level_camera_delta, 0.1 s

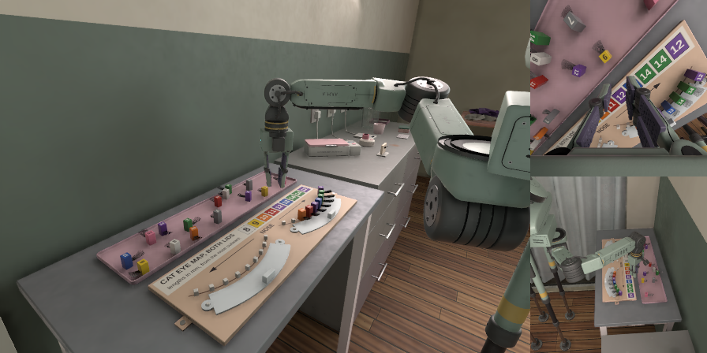R 32 325 763, 0 100 0, 99 0 14, 24. Base. Camera 391, 0 38 92, 100 -1 0

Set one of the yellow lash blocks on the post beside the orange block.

R487499523501550500500 B500500500
